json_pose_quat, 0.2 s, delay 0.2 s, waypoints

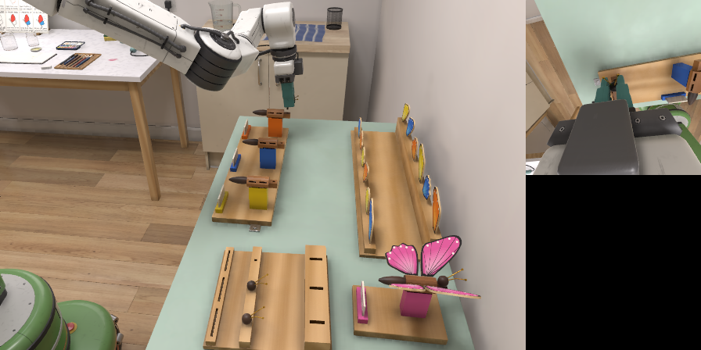R 804 359 126, 12 -2 -99, -12 -99 1, 15. Base. Camera 759 -765 638, -2 83 -56, 100 2 -2
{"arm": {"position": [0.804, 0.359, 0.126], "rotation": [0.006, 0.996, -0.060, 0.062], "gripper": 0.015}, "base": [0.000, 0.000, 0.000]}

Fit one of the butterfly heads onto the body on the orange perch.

{"arm": {"position": [0.804, 0.359, 0.116], "rotation": [0.006, 0.997, -0.055, 0.062], "gripper": 0.000}}
